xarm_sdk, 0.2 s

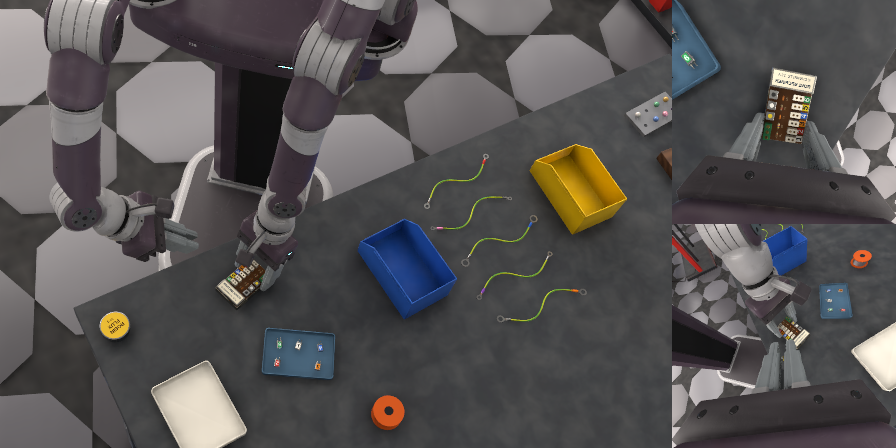R 438 -32 170, -25 66 -71, 94 34 -1, 9. L 394 80 18, 22 -14 -97, -53 -85 0, 54. Camera 1086 168 1526, -48 2 -88, -18 98 12
right.set_servo_cartesian([437.9, -31.9, 169.6, -178.9, -44.6, 108.9])
right.set_gripper_position(80)
left.set_servo_cartesian([393.5, 79.7, 17.6, 180.0, -14.8, -32.3])
left.set_gripper_position(490)

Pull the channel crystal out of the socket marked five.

right.set_servo_cartesian([438.0, -32.1, 169.5, -179.0, -44.6, 108.9])
right.set_gripper_position(0)
left.set_servo_cartesian([394.2, 78.7, 17.8, 180.4, -14.7, -32.4])
left.set_gripper_position(725)
